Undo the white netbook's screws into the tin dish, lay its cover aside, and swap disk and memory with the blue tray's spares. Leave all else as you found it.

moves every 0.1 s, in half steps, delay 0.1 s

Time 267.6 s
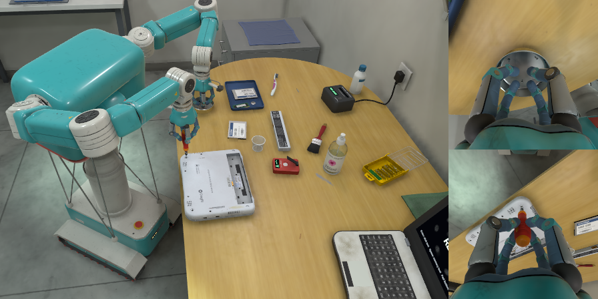C544 R479700471502600500598498522016t500484621i514500622m500514622r484500622e429646416 L490725553500600500514500401022t500518623i518500623m500482623r482500623e492660625

R500496500499618502500i461507464m504460462r539508466
R498498499500620500500i461507464m504460462r539508466
R498496499500618500500i461507464m504460462r539508466e496476511
R498498499500618500500i461507464m504460461r539508465
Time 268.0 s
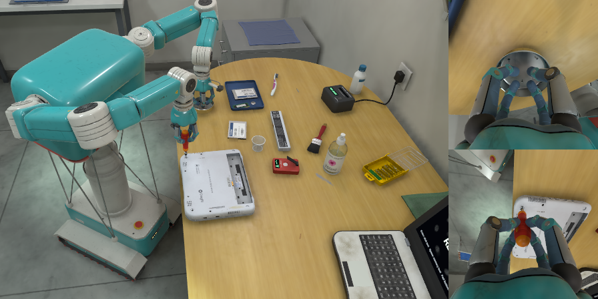C544 R479700471501600498579498439016t500484621i514500622m500514622r484500622e429642419 L490725553500600500514500401022t500518623i518500623m500482623r482500623e492660625

R500496500500616500500i461507464m504460461r539508465
R498498499499610502500i461507464m504460462r539508466e495476513
R498496499500570500500i461507464m504460462r539508466
R498496499500526500500i461507464m504460462r539508466
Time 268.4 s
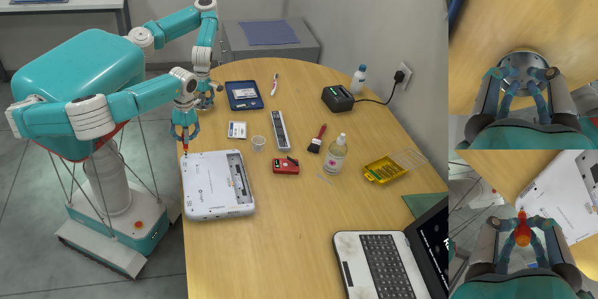C544 R479700470499600498507498400016t500484621i514500622m500514622r484500622e428637421 L490725553500600500514500401022t500518623i518500623m500482623r482500623e492660625

R498498499t500528479i463508468m505462465r537509469
Rt500523485i469509477m506467475r531510478
Rt500522486i470509478m506467475r530510480
Ri470509478m505464470r530510480
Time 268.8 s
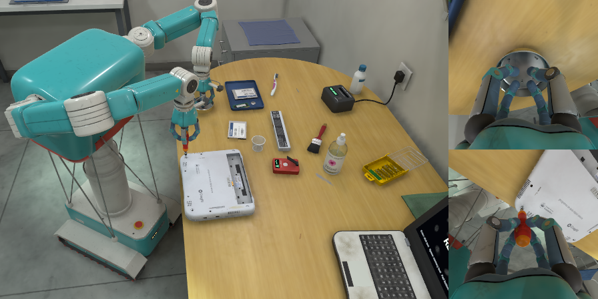C544 R479700470499600498495498400017t500484622i514500622m500515622r484500622e428636421 L490725553500600500514500401022t500518623i518500623m500482623r482500623e492660625

R499498497i470509478m505464470r530510479
R499500497i470509478m505464470r530510479
R498502499i470509478m505464470r530510479
R499504502i470509478m505464470r530510479
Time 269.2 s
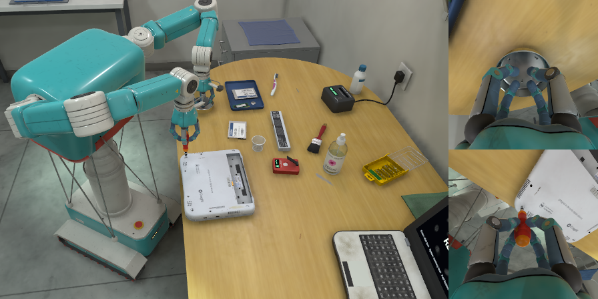C544 R479700470499600498495498400017t500484622i514500622m500514622r483500622e428636421 L490725553500600500514500401022t500518623i518500623m500482623r482500623e492660625

R499506502498492499500t500524484i468508476m505463468r532509477
R497506501500452500500t500527481i465508471m504460462r535508472
R497506501500408500500t500529478i462507466m504459457r538508467
R500506500500386500500t500530476i461507464m504459459r540507465e504524489
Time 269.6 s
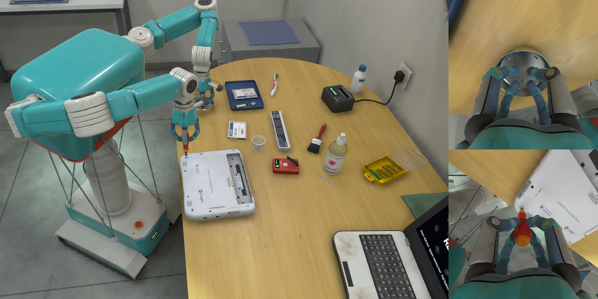C544 R479700470500600498509498400017t500484622i514500622m500514622r484500622e428637421 L490725553500600500514500401022t500518623i518500623m500482623r482500623e492660625

R497506501500382500500i461507464m505461463r539507465
R497504501500380500500i461507464m505462465r539507465
R497504501500380500500t500530477i461507464m505462465r539507466
R497504501500380500500i461507464m505461463r539507465e504520491
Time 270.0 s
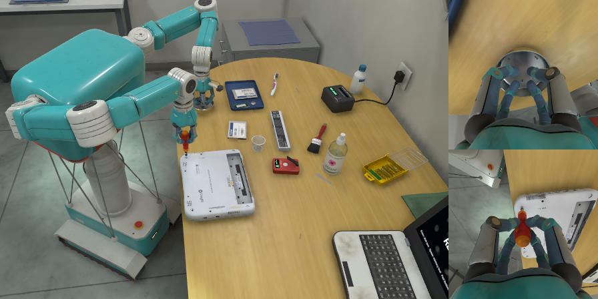C544 R479701470502600499581498441016t500485621i514500622m500515622r484500622e429642418 L490725553500600500514500401022t500518623i518500623m500482623r482500623e492661625

R497504503501380498500i461507464m505460463r539507465
R496504500501382498500i461507464m505461463r539507465
R496504499498380499500i461507464m505461464r539507465
R496504500498380499500i461507464m505461464r539507465e503522493
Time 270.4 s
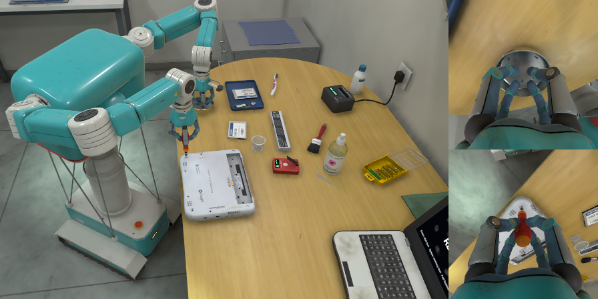C544 R479701471503600501597497524016t500485621i514500622m500515622r484500622e429647416 L490725553500600500514500401022t500518623i518500623m500482623r482500623e492660625

R496504500498380499500i461507464m505461464r539508465
R496504499500380500500i461507464m505461464r539508465
R498504499500378500500i461507464m505461464r539508465e505520498
R499504497500380500500i461507464m505461464r539508465
